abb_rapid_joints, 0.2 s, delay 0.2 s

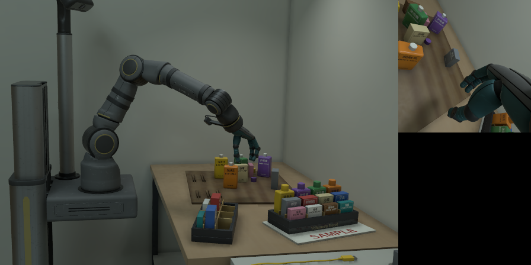R joints -15 21 -50 99 58 53 -83, 516 -142 143, 4 -5 -100, 93 36 2, 42, tips 12 12 105, 18 66 105, 3 67 105. Torso joints 516. Base. Camera 70 -1605 470, 19 97 -16, 98 -19 2
MoveAbsJ [-14.7,21.1,-50.2,98.7,58.2,52.6,-83.2], vmax, fine, tool0;
g_MoveTo 41.6;
Set_thumb [12.1,12.3,104.8];
Set_index [17.6,66.4,105.4];
Set_middle [3.3,66.5,105.2];
Set_torso [516.3];
Set_base [0.0,0.0,0.0];

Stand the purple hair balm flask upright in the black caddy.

MoveAbsJ [-22.6,27.0,-45.6,90.9,59.4,50.5,-82.9], vmax, fine, tool0;
g_MoveTo 41.8;
Set_thumb [12.2,12.5,104.8];
Set_index [17.6,66.1,105.4];
Set_middle [3.3,66.1,105.1];
Set_torso [517.1];
Set_base [0.0,0.1,0.0];
